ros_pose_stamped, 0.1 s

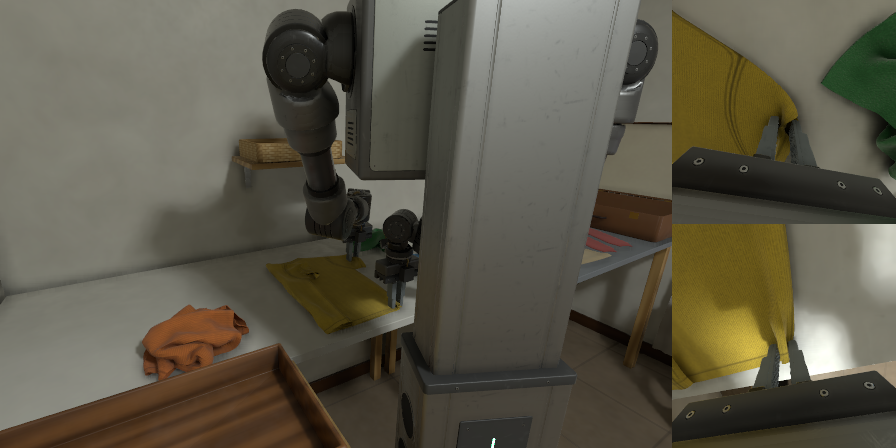R 261 24 774, 0 1 -100, 40 -92 -1, 14. L 575 93 775, 13 5 -99, 41 -91 1, 17. Base. Camera -531 256 1234, 95 -9 -29, -9 -100 0
right_pose: {position: {x: 0.2612, y: 0.0237, z: 0.7741}, orientation: {x: -0.979, y: -0.206, z: -0.002, w: 0.004}}
right_gripper: {position: 0.0144}
left_pose: {position: {x: 0.5747, y: 0.0931, z: 0.7754}, orientation: {x: -0.976, y: -0.208, z: -0.071, w: 0.012}}
left_gripper: {position: 0.0170}
base: {forward: 0.0000, left: 0.0000, turn_left: 0.000}

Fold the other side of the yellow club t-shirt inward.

right_pose: {position: {x: 0.2606, y: 0.0259, z: 0.7700}, orientation: {x: -0.979, y: -0.206, z: 0.000, w: 0.000}}
right_gripper: {position: 0.0094}
left_pose: {position: {x: 0.5728, y: 0.0986, z: 0.7713}, orientation: {x: -0.976, y: -0.208, z: -0.067, w: 0.014}}
left_gripper: {position: 0.0110}
